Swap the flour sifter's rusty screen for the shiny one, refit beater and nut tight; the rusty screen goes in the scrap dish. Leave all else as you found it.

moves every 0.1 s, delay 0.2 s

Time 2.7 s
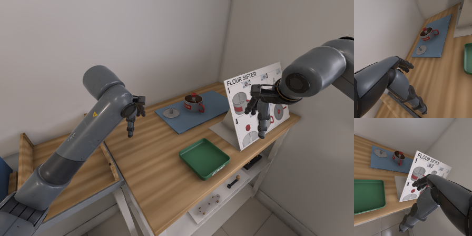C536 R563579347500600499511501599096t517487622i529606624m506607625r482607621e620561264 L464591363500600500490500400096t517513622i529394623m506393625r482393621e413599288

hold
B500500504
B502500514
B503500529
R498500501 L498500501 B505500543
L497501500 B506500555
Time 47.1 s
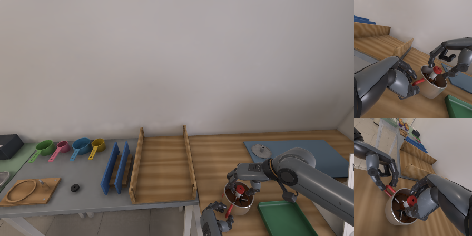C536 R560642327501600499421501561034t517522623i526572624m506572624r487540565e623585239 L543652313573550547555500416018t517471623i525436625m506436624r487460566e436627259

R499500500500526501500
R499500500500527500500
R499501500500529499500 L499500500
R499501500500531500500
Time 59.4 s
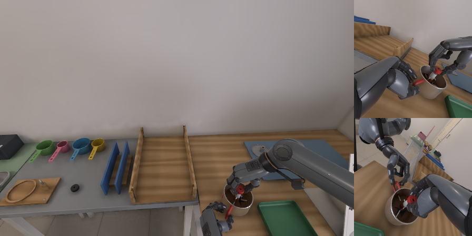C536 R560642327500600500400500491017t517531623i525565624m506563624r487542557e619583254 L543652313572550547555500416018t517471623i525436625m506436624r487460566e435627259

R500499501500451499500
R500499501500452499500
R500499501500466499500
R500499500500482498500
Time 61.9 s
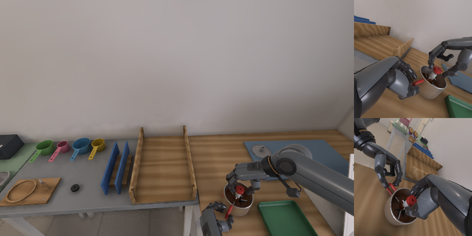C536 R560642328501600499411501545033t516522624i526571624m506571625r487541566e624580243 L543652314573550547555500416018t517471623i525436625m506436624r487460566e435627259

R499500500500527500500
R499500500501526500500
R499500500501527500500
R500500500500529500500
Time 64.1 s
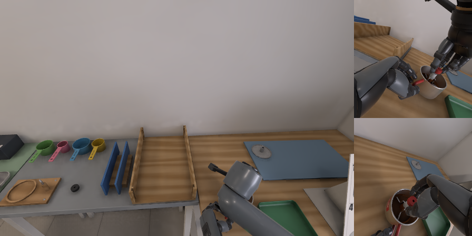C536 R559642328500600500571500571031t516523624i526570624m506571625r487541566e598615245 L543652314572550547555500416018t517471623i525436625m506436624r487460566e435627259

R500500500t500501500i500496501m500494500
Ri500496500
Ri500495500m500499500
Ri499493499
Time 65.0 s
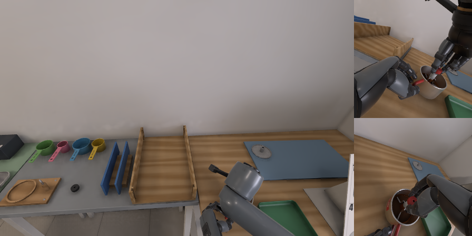C536 R559642328501600500562500578019t517528624i525563625m506563625r487541565e601613242 L543652313573550547555500416018t517471623i525436625m506436624r487460566e436627259

R501499499500453501500t503532487i499483494m500484493r500500497
R501499499500454501500t504536484i498481492m500482491
R501499499500457500500t504539481i498479491m500480490r500500497
R501499500500460500500t504539482i498479492
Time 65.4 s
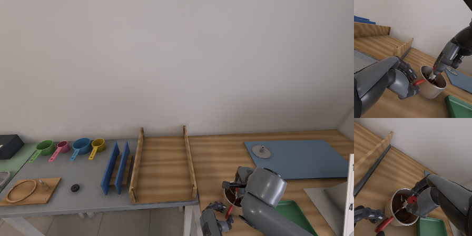C536 R559642328501600499510501600018t517529623i525563625m506563625r487541562e616600234 L543652314573550547555500416018t517471623i525436625m506436624r487460566e435627259

R501499500500464501500r500501497
R501499500501468501500
R501499501501471501500
R501499501500473500500r500501498
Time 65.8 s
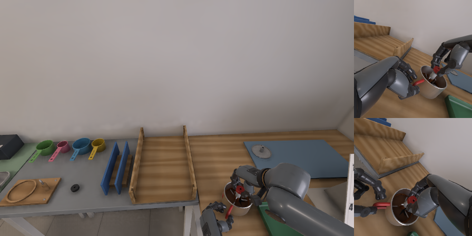C536 R559642327501600499454501589018t517529623i525563625m506563625r487541558e623586235 L543652314573550547555500416018t517471623i525436625m506436624r487460566e435627259

R501499501499475500500
R500499500499475500500
R500499500500474500500
R500499500500473500500
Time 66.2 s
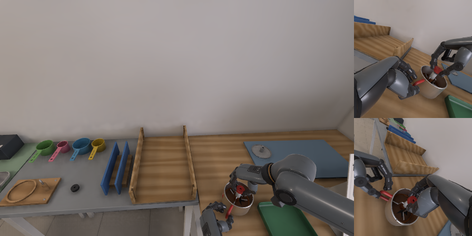C536 R559642328500600500423501564018t517529623i525563625m506563625r486542556e625579240 L543652314572550547555500416018t517471623i525436625m506436624r487460566e435627259

R500499500500471500500
R500499500500469500500
R500499500499465500500
R500499501499461500500
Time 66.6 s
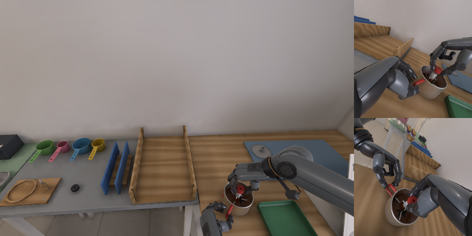C536 R560642328500600500404500527018t517529623i525563625m506563625r486542556e623580248 L543652314572550547555500416018t517471623i525436625m506436624r487460566e435627259

R499499501500457500500
R499499500500453499500
R499500500500450499500
R500499501500451499500
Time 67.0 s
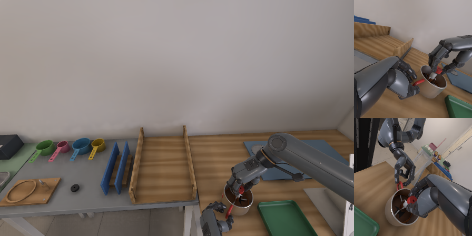C536 R560642328500600500409500459018t516529623i525563625m506563625r486542556e615583262 L543652313572550547555500416018t517471623i525436625m506436624r487460566e435627259

R500499500500466499500
R500499500500483499500
R500499499500493499500t504536484i498481492m500482491e497496506
Rt502529488i499484494m500485493r500501500
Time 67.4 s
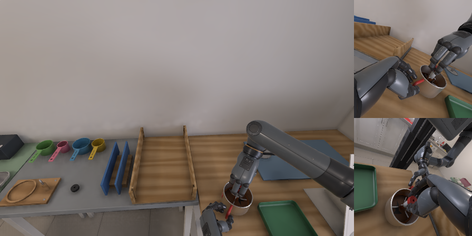C536 R560642328499600500440499420018t517529623i525563625m506563625r486542556e608584272 L543652313572550547555500416018t517471623i525436625m506436624r487460566e436627258

Rt502528490i499485495m500486494
hold
hold
hold
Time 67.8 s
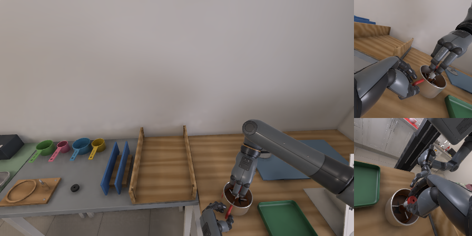C536 R560642328500600499443500418018t516528624i525563625m506563625r486543556e607583273 L543652313573550547555500416018t517471623i525436625m506436624r487460566e435627259

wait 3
R500499500500501500500t501515496i499492498m500493497
R500499500500502500500t500501500i500499500m500499500
R500499500500504500500t500499500i500501500m500501500
R500499500500509500500t500499500i500501500m500501500
R500499499500526500500t500499499i500502499m500502499
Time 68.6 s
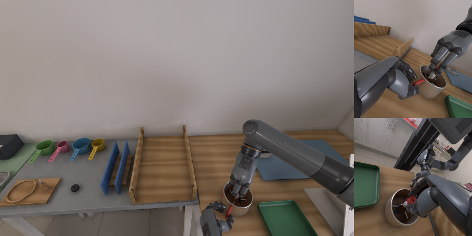C536 R560642328500600499440500420022t516526624i525564625m506564625r486543556e608583272 L543652314572550547555500416018t517471623i525436625m506436624r487460566e435627259

R500500499500543500500t500498499i500502499m500502499
R501500499500549500500t501494500i501507500m500507500r500498504
R501499499501549501500t501495500i501506500r500499505e525493462
R500499499501545501500t501498500m500505500r500499505
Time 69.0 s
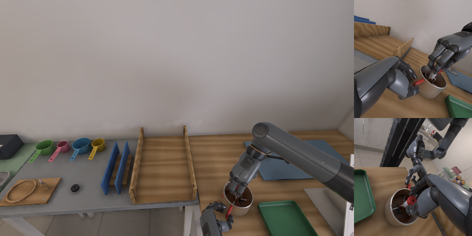C536 R560642328501600499407501463028t516524623i525568624m506568625r486543557e615583261 L543652314573550547555500416018t517471623i525436625m506436624r487460566e435627259

R499500500500541501500i500501500m500501500r500499505
R499500500500537501500r500499505
R499500500501534500500m500499500r500499504
R500500499501531500500r500499503
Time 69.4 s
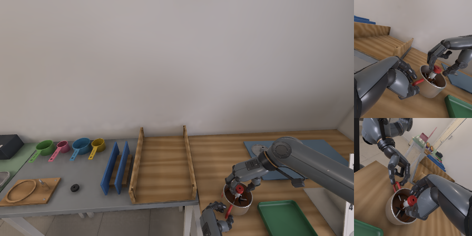C536 R560641328501600499403501524034t517522623i526572625m506572625r487541564e623579248 L543652314573550547555500416018t517471623i525436625m506436624r487460566e435627259

R500500499500528501500
R499501499500526501500
R498501500500525500500
R499500500500526500500
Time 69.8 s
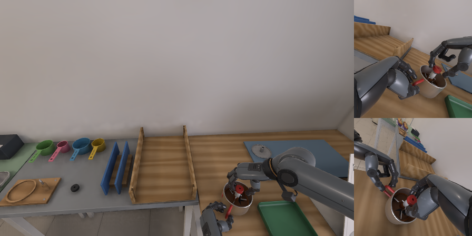C536 R560641328500600499419501559034t517522623i526572625m506572625r487540567e625577240 L543652314573550547555500416018t517471623i525436625m506436624r487460566e435627259

R499500500501527500500
R499500500501529500500
R499500500500531500500
R499500500500535500500
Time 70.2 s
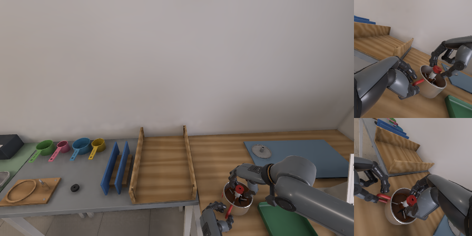C536 R559641328500600499448501585034t517522623i526572625m506572625r487540567e624583236 L543652314573550547555500416018t517471623i525436625m506436624r487460566e435627259

R499501500500538500500
R500501501500543500500
R499501501500546499500
R499500501499549499500
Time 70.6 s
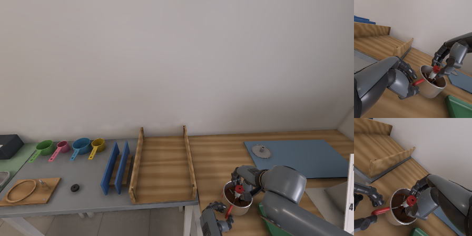C536 R559641328499600500509500600034t517522623i526572625m506572625r487540567e617598235 L543652314572550547555500416018t517471623i525436625m506436624r487460566e435627259

R498500500499548499500e462532528
R498500500499534499500
R499501500499517499500
R500501499499506499500
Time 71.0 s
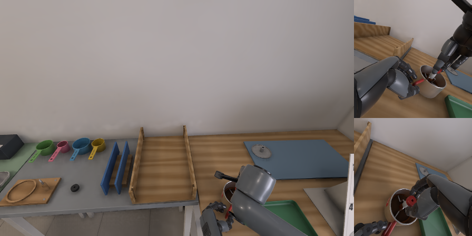C536 R559641328499600500567500574034t517522623i526572625m506572625r487540567e603612244 L543652313572550547555500416018t517471623i525436625m506436624r487460566e436627259

hold
hold
R499500501500500500500
Rt500502500i500497500m500497500
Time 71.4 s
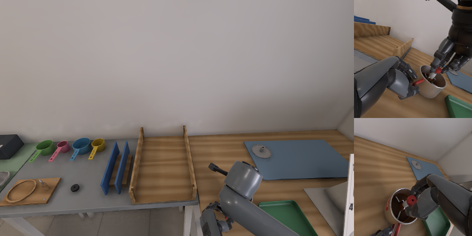C536 R559641328500600500571500571034t517522623i526572625m506572625r487540567e601613246 L543652314572550547555500416018t517471623i525436625m506436624r487460566e435627259

R500500500500499500500t500504500i500495500m500495500
R500500500m500495500
R500500501500499500500t500504500i500495500m500494500
Rt500503500i500495500m500494500
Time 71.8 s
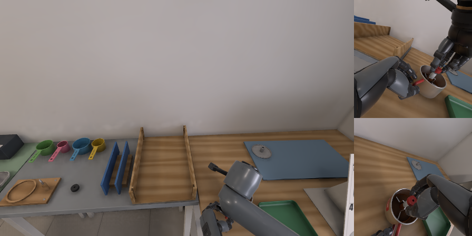C536 R559641328500600500570500571026t517525623i525568625m506568625r487540567e601613246 L543652314572550547555500416018t517471623i525436625m506436624r487460566e435627259

R500500500t500503500i500495500m500494500
Rt500499500i500499500m500499499
Rt501515496i499493497m500493496r500500499
R500501499500498500500t503530489i499486495m500486493r500500497
R500500499500494500500t505539482i498481492m500481490
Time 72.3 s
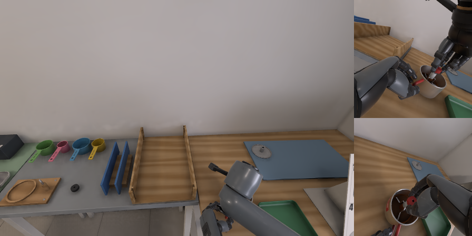C536 R559641329500600500570500571023t517525624i525564625m506564625r487540567e601612246 L543652313572550547555500416018t517471623i525436625m506436624r487460566e435627259

R500499499500487500500t505537483m500482491r500500497
R500499500500472500500t505537483i498480492m500481491r500500497
R501499500500458500500r500500497e535470478
R501499499500453500500r500500497
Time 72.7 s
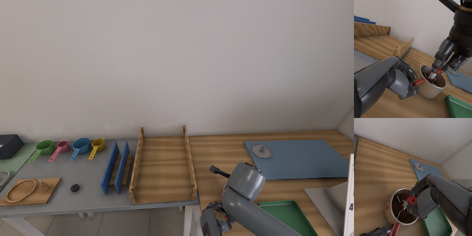C536 R559642328500600499552500586018t517529623i525564624m506562624r487540563e607609242 L543652313573550547555500416018t517471623i525436625m506436624r487460566e436627259

R501500498500453500500
R501499499500456501500r500500497
R501499499500460501500e522460496
R501499500501465501500
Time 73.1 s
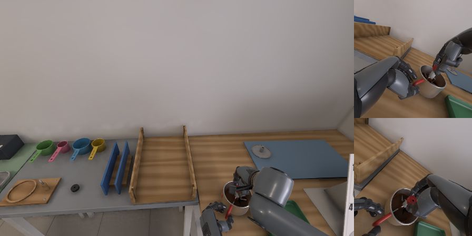C536 R559642328501600499485501599018t517529623i525564624m506562624r487540560e620593235 L543652314573550547555500416018t517471623i525436625m506436624r487460566e435627259

R501499500501468501500r500501499
R501499500500471500500
R501499500500473500500
R501499500500475500500r500501499
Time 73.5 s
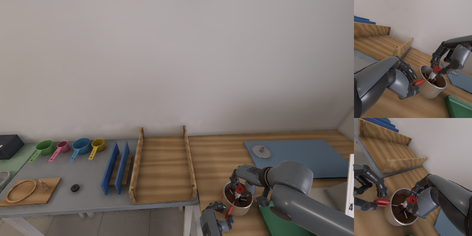C536 R559642328501600500441500580018t517529623i525564624m506562624r487541558e625580237 L543652314572550547555500416018t517471623i525436625m506436624r487460566e435627259

R501499500500476500500
R501499500499475500500
R500499500499474500500 Lt500500501
R500499500500472500500
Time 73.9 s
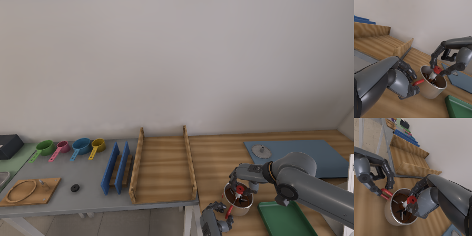C536 R559642328500600500418500557018t517529623i525564624m506562624r487542557e625575243 L543652314572550547555500416018t517471623i525436625m506436624r487460566e435627259

R500499500500469500500
R500499500500465500500 Lt500500499
R500499500500460500500
R500499500500456499500
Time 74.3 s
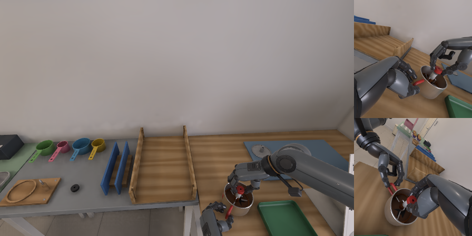C536 R560642327500600500400500509018t517529623i525564624m506562624r487542557e622578251 L543652314572550547555500416018t517471624i525436625m506436624r487460566e435627259

R499499500500453499500
R499499500500450499500 Lt500499500
R500500500500450499500
R500499500499464499500
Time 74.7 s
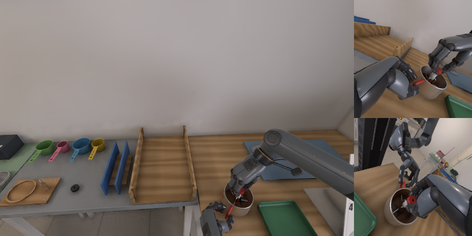C536 R560642327499600500418500443018t517529623i525564624m506562624r487542557e613582266 L543652313572550547555500416019t517472623i525436625m506436624r487460566e435627259

R500499500499482498500
R501499500500494499500
hold
hold
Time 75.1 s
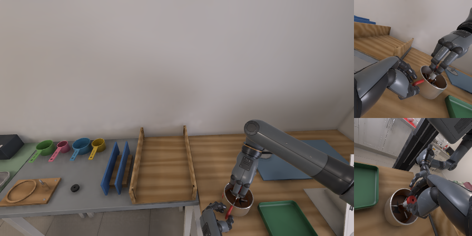C536 R560642328500600499442499418018t517529623i525564624m506562624r487542557e608582272 L543652313572550547555500416018t517471623i525436625m506436624r487460566e436627259

hold
Rt503528489i499484494m500487494r500501500
R499499500500501499500t501510497i500494498m500495498
R499499499500504500500t500499500i500501500m500501500r500499500
R500500499501510500500t500499500i500501500m500501500r500499500
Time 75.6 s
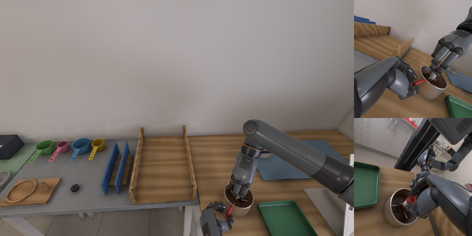C536 R560642328500600499442499419018t517529623i525564624m506562624r486542557e608582273 L543652313573550547555500416018t517471623i525436625m506436624r487460566e435627259

R500500499501526500500t500499500i500502500m500502500e515497484
R500500500500543500500t500499500i500502500m500502500
R501500499500550501500t501496500i501506500m500506500r500500502
R501499499500549501500t501495500i501506500m500507500r500499505
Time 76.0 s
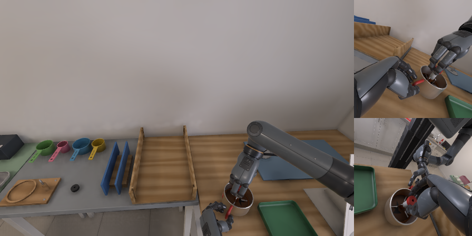C536 R560641328501600500421501438024t516525623i525566624m506565625r487542557e614581266 L543652313573550547555500416018t517471623i525436625m506436624r487460566e436627259

R500499500500545501500t500497500r500498506e521489465
R499500500500541501500i500501500m500502500r500499506
R499500500500538500500r500500505
R500500500501535500500
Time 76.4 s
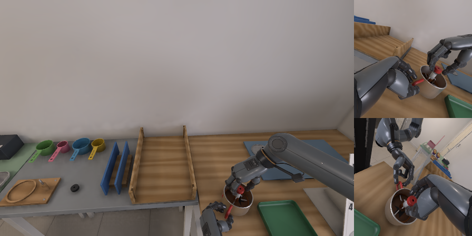C536 R559641328501600499400501503034t517522623i526572624m506572625r487540562e622578251 L543652314572550547555500416018t517471623i525436625m506436624r487460566e435627259

R500500499501530500500r500500502
R500500499501527501500r500500501
R499500500501526501500
R499501500500525500500
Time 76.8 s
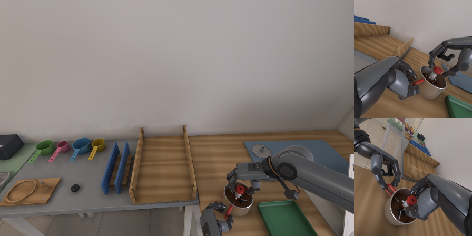C536 R560641328501600499416501555033t517522623i526571624m506571625r487540566e626574243 L543652314573550547555500416018t517471623i525436625m506436624r487460566e435627259

R499500500500525500500
R499500500501526500500
R500500500501529500500
R499500500500532500500
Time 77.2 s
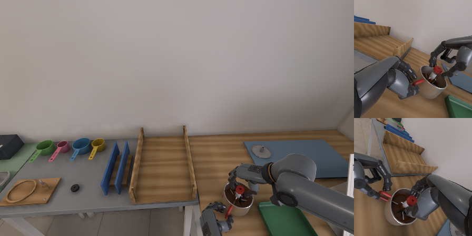C536 R559641327500600499443501582033t517522623i526571624m506571625r487540566e626578237 L543652314573550547555500416018t517471623i525436625m506436624r487460566e435627259

R499500500500535500500
R499500501500539500500
R499501501500543500500
R499501501500546499500
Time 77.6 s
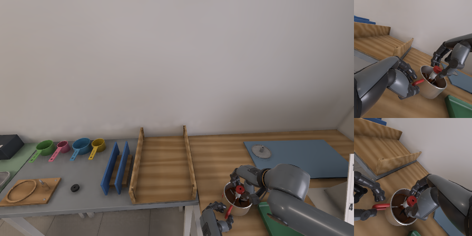C536 R559641328500600499492501600033t517522623i526571624m506571625r487540566e621591235 L543652314572550547555500416018t517471623i525436625m506436624r487460566e435627259

R499500501500549499500e466539525
R498500501499548499500
R498500500499533499500
R499500500499517499500
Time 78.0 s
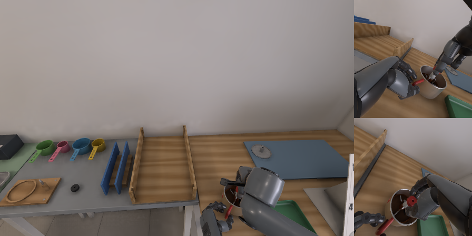C536 R559641328499600500559500581033t517522623i526571624m506571625r487540566e607608244 L543652314572550547555500416018t517471623i525436625m506436624r487460566e435627259

R500500500500507499500
R500501499
hold
hold
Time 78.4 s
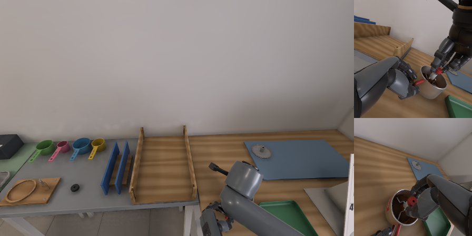C536 R559641328500600500571500570033t517522623i526571624m506571625r487540566e602611247 L543652314572550547555500416018t517471623i525436625m506436624r487460566e435627259

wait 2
R500500500
hold
R500501501
hold
R500500500
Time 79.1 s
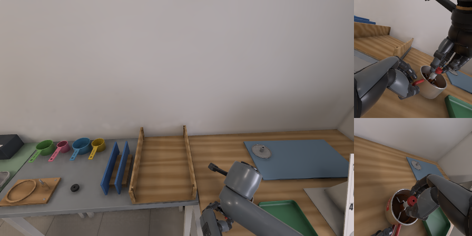C536 R559641328501600500571500570033t517522623i526571624m506571625r487540566e602611247 L543652314572550547555500416018t517471623i525436625m506436624r487460566e435627259

hold
Rt500504500i500496500m500495500
R500499500500499500500
Ri500496500m500495500
R501500500500499500500t500503500i500496500m500495500
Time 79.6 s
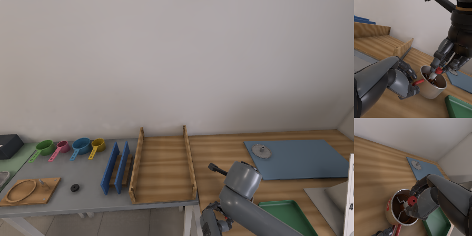C536 R559641328501600500570500571026t517525623i525568624m506567625r487540566e603611247 L543652314572550547555500416018t517471623i525436625m506436624r487460566e435627259

Ri500496500m500495500
R500500499t500498500i500496500m500495500
Ri500496500m500500499
Ri500496500m500500499
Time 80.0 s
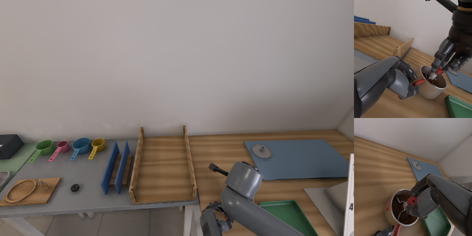C536 R559641328501600500570499572022t517525623i525564624m506564625r487540566e603610247 L543652314573550547555500416018t517471623i525436625m506436624r487460566e435627259

R499500500499496500500i500498500
R499500499499491500500t501515497i500494498m500492497r500500499
R500500499500481500500t502527493i499488496m500486495r500500497
R501500499500467500500t502524493e529475481
